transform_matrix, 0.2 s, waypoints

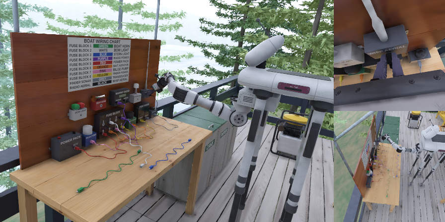R 972 -167 250, 70 -1 -71, -2 -100 -1, 13. Base. Camera -52 1485 732, 44 -85 -30, -87 -49 11
matrix: 0.711 -0.023 0.703 0.972 -0.022 -1.000 -0.010 -0.167 0.703 -0.008 -0.711 0.250; gripper: 0.013
base: 0.000 0.000 0.000

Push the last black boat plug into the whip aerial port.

matrix: 0.706 -0.023 0.708 0.970 -0.021 -1.000 -0.012 -0.167 0.708 -0.006 -0.706 0.250; gripper: 0.000
